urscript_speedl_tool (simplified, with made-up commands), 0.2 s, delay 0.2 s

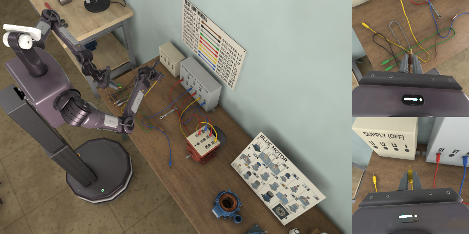R -96 1395 1096, 43 74 51, 76 0 -65, 11. L -378 1365 980, 56 83 3, 5 0 -100, 11. Base. Camera 1520, 0 87 49, 100 0 0

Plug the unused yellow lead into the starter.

right: speedl(in_tool([0.009, 0.189, -0.007, -0.24, 0.05, 0.23]), a=5)
right: rq_move(255)
left: speedl(in_tool([0.001, 0.002, 0.000, 0.00, 0.00, 0.00]), a=5)
left: rq_move(254)
set_base([0.000, 0.000, 0.00])
